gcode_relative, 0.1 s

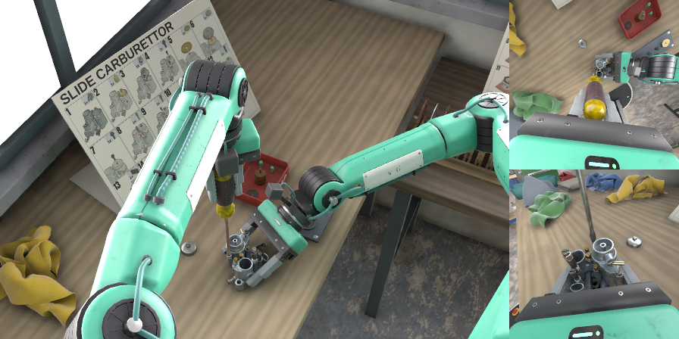R 561 -60 20, 28 84 -47, 95 -32 0, 75. L 573 -41 255, -5 3 -100, -57 -82 1, 31. Base. Camera 139 433 1053, 40 -51 -76, -79 -61 -1

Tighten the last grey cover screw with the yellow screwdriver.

T1 G91 G1 X0.0 Y0.0 Z0.0 A0.0 B0.0 C0.0 S65.2
T2 G91 G1 X-1.0 Y-1.0 Z-1.1 A0.0 B0.0 C0.0 S0.0
